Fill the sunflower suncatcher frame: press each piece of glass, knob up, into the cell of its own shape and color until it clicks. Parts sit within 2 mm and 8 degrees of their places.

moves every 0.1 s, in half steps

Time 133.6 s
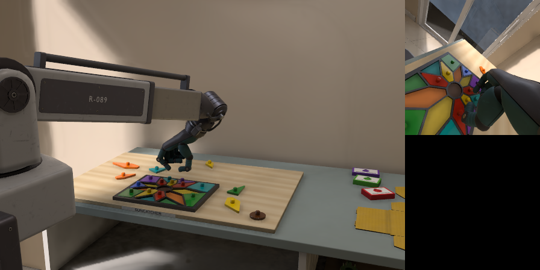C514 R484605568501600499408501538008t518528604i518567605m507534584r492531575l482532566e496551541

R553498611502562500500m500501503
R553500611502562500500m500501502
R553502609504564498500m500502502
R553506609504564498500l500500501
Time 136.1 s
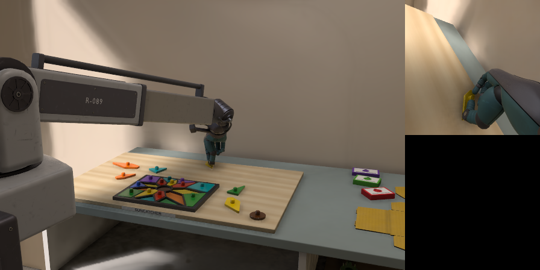C514 R509616621501600501486500599002t518532604i519562605m506537587r492531578l482532570e503562573

Rt500502500i501495499
R502504498t500502500i500495499
Rt500497500i500496499
Rt500499500i500499500
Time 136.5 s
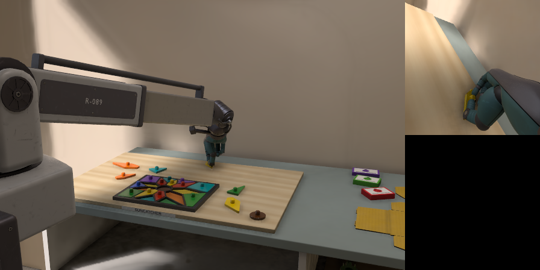C514 R509617621501600501486500599000t518532604i519557603m506537587r492531578l482532570e503563572

Rt500502499i500498499m500498497r500499497l501500498
Rm500498496r500499496l501499496
Rt500504499i500497499m500498496r500499496
Rm500498496r500499496l501499496
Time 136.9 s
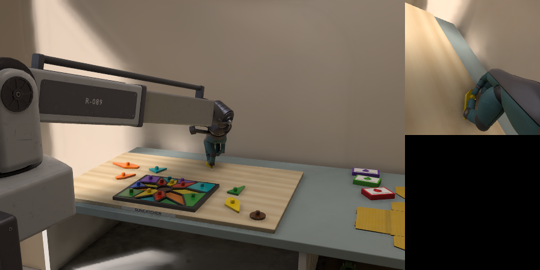C514 R509617621501600501486500599000t518535604i519557603m506535583r492530575l482531566e503563572

R500500502m500498496r500499496l501499496
R500498502m500498496r500499496
R500492500m500499496r500499496l501500497
R502486500
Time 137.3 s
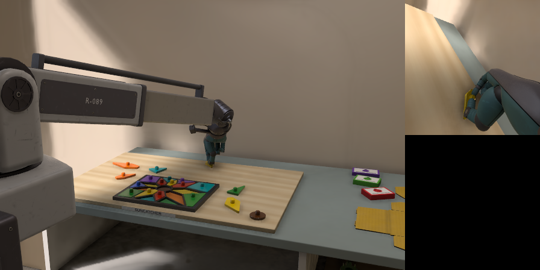C514 R509616621501600500486500599000t518535604i519558604m506533579r492529571l483531562e503562572

R502486500
R502488500m500500498r500500498
R500492500
hold
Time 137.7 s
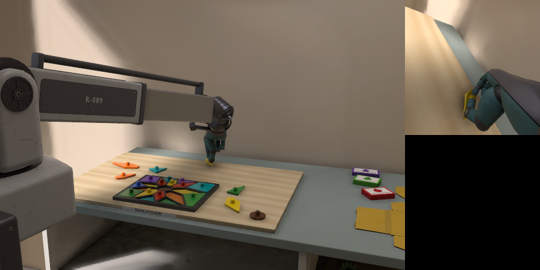C514 R509614621501600500486500599000t518535604i519558604m507533576r492529569l483531561e503560572

hold
hold
R500488498500504502500
R497478492500508502500
R490474485500518500500
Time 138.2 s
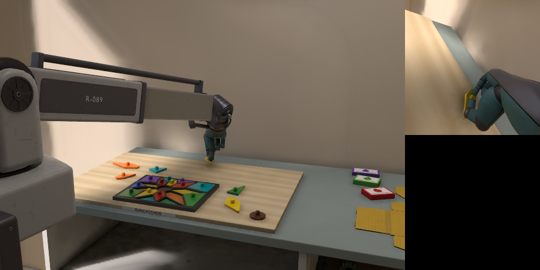C514 R508612620500600501489499599000t518535604i519558604m507533576r492529569l483531561e502558571

R481474476500528500500
R472474465500540500500
R467476455500552500500
R462482448500560500500
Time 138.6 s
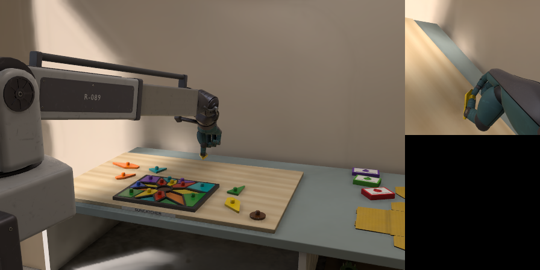C514 R504607615500600501513499599000t518535604i519558604m507533576r492529569l483531561e489553563

R460490446500562500500
R460494446500564498500
R458496446500564498500
R458496446498564500500
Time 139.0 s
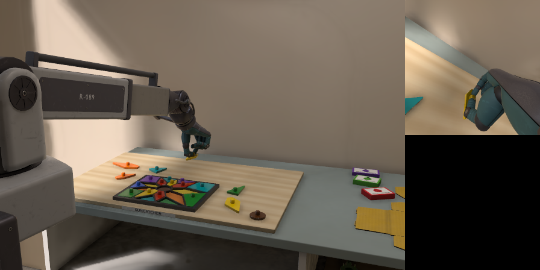C514 R495605603501600502556498583000t518535604i519558604m507533576r492529569l483531561e470551554

R460498446498564500500
R460500448498564500500
R460502448498564500500
R460502446498564500500
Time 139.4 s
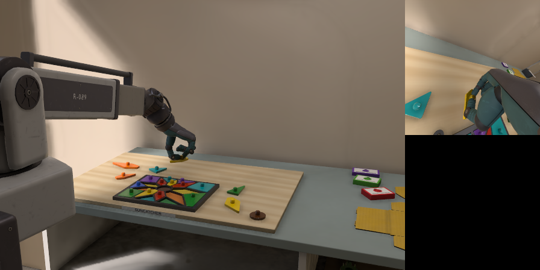C514 R484604590500600502590499543000t518535604i519558604m507533576r492529569l483531561e453551550

R460504446498564500500
R460504446498564500500t500501499i501496497m500500499r500501498
R460506446496564500500
R460508446496564502500
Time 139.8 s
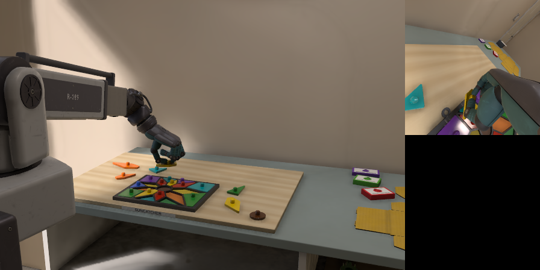C514 R476605580501600503600499503000t518535604i519558604m507533576r492529568l483531561e442551550

R460508448498564502500
R462508452496560502500
R467508457496552502500
R474506467496542502500
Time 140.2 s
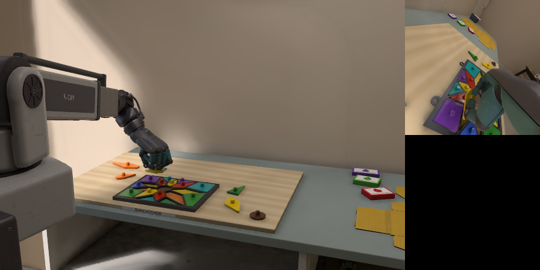C514 R467606568501600502589500455000t518535604i519558603m507533575r492530568l483531561e436552552

R481506476496530502500
R490512485498518502500
R495518493498510502500
R500518496
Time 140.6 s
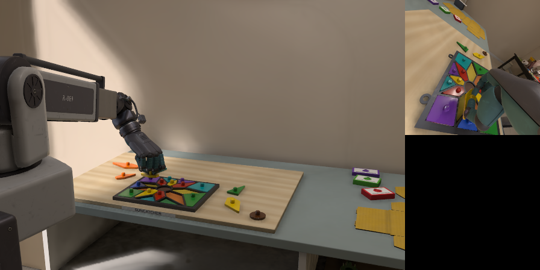C514 R464608565501600502582500442000t518535604i519558603m507533575r492530568l483531561e435554553

R502514500
R502510502
R502508502
R502504500
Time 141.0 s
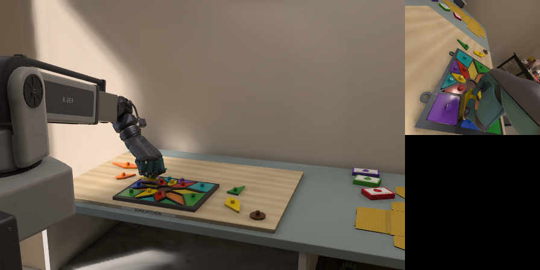C514 R464611565501600501581500441000t518535604i519558603m507533575r492530568l483531561e435556553

hold
hold
hold
R502506502
R500512502
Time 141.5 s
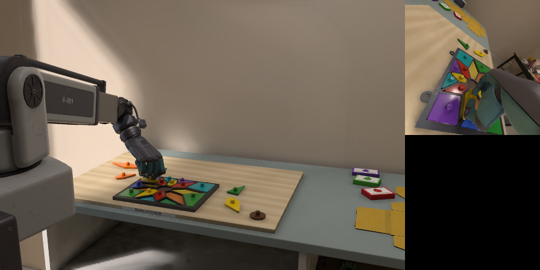C514 R464612565501600501581500441000t518535604i519558603m507533575r492530568l483531561e435557553

R500514500
R502514500
R502514500
R502512500
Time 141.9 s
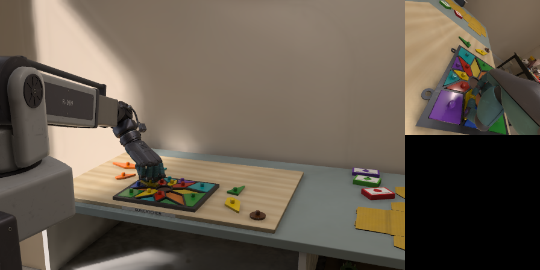C514 R464615565501600501581500441000t518535604i519558604m507533575r492530568l483531561e435559553

R502512500
R502516500
R502518502
R502524502
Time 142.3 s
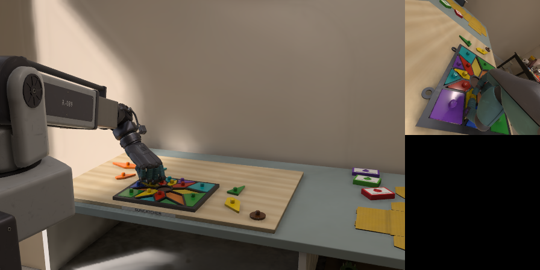C514 R464617565501600501581500441000t518536603i519558602m507533575r492530568l483531561e435561553

hold
R502522500
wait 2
R502510500
R502498500
R502492500
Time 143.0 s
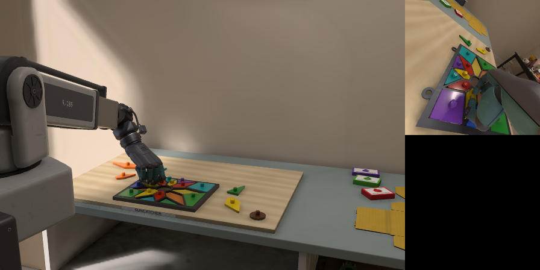C514 R464617565500600501581500441000t518536603i519558603m507533575r492530568l483531561e436561553

R502486502
Rt500502498
Rt500503498
R500500500i500497499
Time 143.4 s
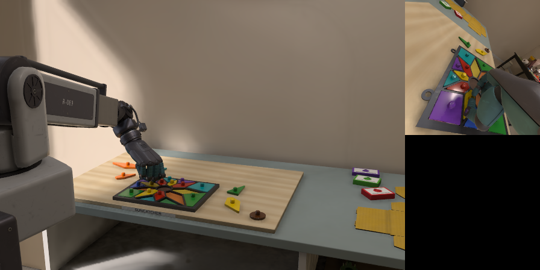C514 R464615565500600501581500441000t518536604i519556602m507533575r492530568l483531561e435559553

Rt500502499
R502498500i501498499
R502488500t500500499i500499500r500500499
R500478502t500499500i500501500r500499500
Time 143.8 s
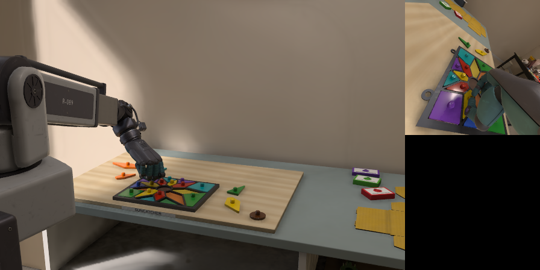C514 R464614565500600501581500441000t518537603i520555602m507533575r492530568l483531561e435558553

R493472509500492500500t500496501i499505502m500501503r500500503l500500502
R482474518500480500500t500493501i499508502m500502505r499501504l500500505
R467476530500464500500t499491501i498510502m500502506r499502505
R454482541500450500500t500494501m500502505r499502504l500500505
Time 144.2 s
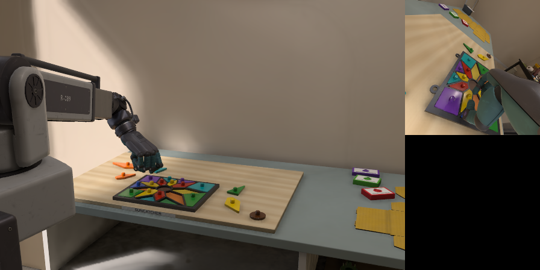C514 R459608569501600501589500454003t518530604i518563604m507534580r492530573l483531564e430553553

R444490553500440500500t500498500r500501503l500500504
R440498557500436500500m500501503r500500502
R442504553500438500500m500501503r500500502l500501502
R449506546502446500500l500501502
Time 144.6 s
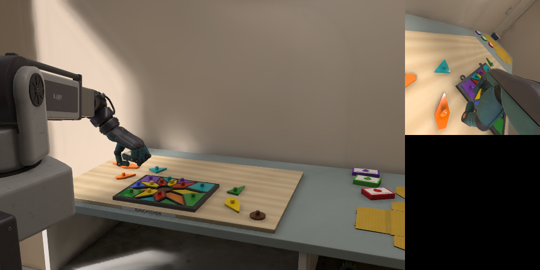C514 R447607580501600500600499497008t518528604i518567605m507536584r492531577l482531568e418552552

R460508537502458502500m500500502r500500501
R471510527500468502500l500501502
R484516516500480502500m499500502
R495520509502490502500
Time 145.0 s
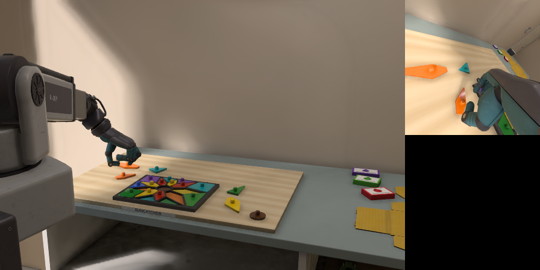C514 R440609586501600500598499522008t518528604i518567605m507536586r492531578l482532570e414554552

R500518504l500501501
R502514502
R502510500
R502508500
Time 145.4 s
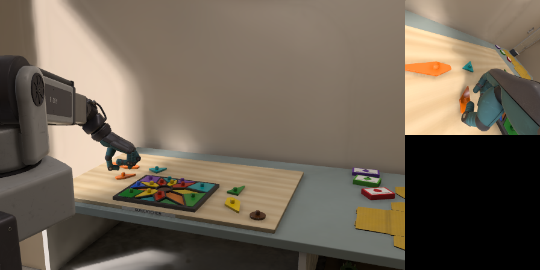C514 R439612587500600501597499523008t518528604i518567605m506536587r492531578l482532570e414557551

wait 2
R502500500
hold
R502502500t500502500i500499500
R502510502t500505500i501495500
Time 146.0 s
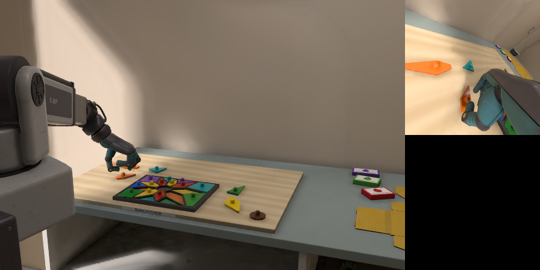C514 R439613587500600501597499523007t518529604i518567605m506536587r492531578l482532571e414557551

R500520502
R500522502i501495499
R502518500t500502500i501495499
R502512500i501495499
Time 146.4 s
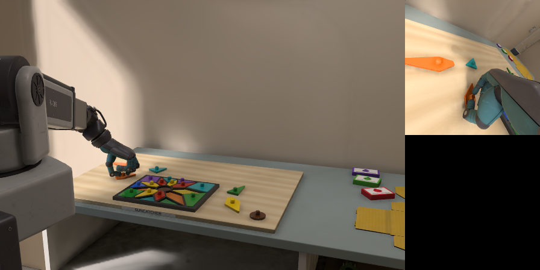C514 R439617587500600501597499523000t518534604i519560604m506536587r492531578l482532571e413561552

Rt500502500i500495499
R502504500498500500500t500498500i499500500
Rt500501499i500498499m501500498r500499498l501500499
Rm501498496r500499496l501499496
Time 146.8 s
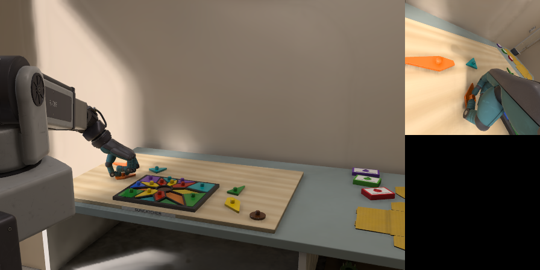C514 R439617587501600500597499523000t518533603i519558603m506536587r492531578l482532570e414561552

Rt500503499i500497499m500498496
Rm500498496r500499496l501499496
Rm500498496r500499496l501500496
R502500500m500498496r500499496l501500496
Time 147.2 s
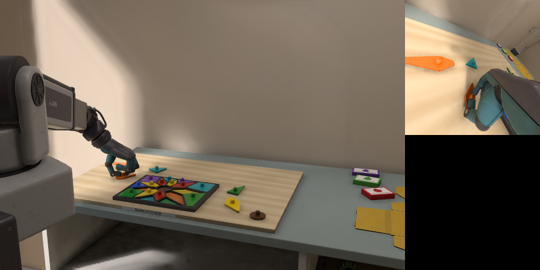C514 R439617587501600500597499523000t518535604i519558603m507533581r492530572l483531564e413561552

R502498500m500499496r500499496l501500497
R502492500
R502486500m500500497r500500497
R502486500
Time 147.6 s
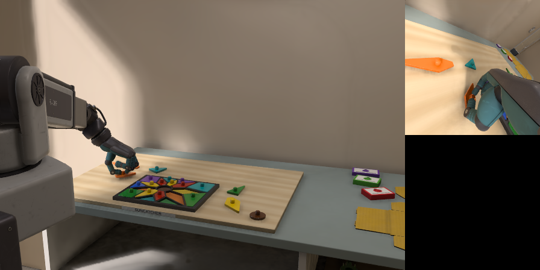C514 R439615587500600500597499523000t518535604i519558604m507533577r492529569l483531562e413560552

R502488502
R502492502
hold
hold
